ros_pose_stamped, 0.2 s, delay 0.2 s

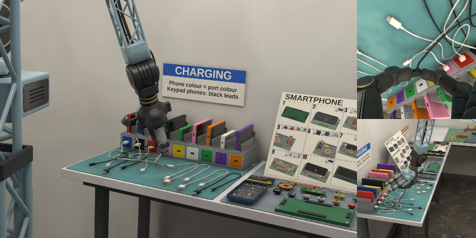R 659 -314 72, 37 -17 -91, 84 49 25, 11, tips 0 -18 158, 30 126 156, 0 16 161, -30 127 155. Camera -938 -542 495, 97 10 -20, 12 -99 5
pose: {position: {x: 0.6593, y: -0.3140, z: 0.0721}, orientation: {x: 0.507, y: 0.836, z: 0.022, w: 0.208}}
gripper: {position: 0.0112}
thumb: {thumb_x: 0.0000, thumb_y: -0.0182, thumb_z: 0.1581}
index: {index_x: 0.0303, index_y: 0.1259, index_z: 0.1559}
middle: {middle_x: 0.0000, middle_y: 0.0163, middle_z: 0.1607}
ring: {ring_x: -0.0303, ring_y: 0.1265, ring_z: 0.1553}

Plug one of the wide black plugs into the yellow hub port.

pose: {position: {x: 0.7017, y: -0.3358, z: 0.0544}, orientation: {x: 0.264, y: 0.928, z: 0.055, w: 0.255}}
gripper: {position: 0.0000}
thumb: {thumb_x: 0.0000, thumb_y: -0.0153, thumb_z: 0.1566}
index: {index_x: 0.0303, index_y: 0.1263, index_z: 0.1557}
middle: {middle_x: 0.0000, middle_y: 0.0125, middle_z: 0.1589}
ring: {ring_x: -0.0303, ring_y: 0.1258, ring_z: 0.1555}
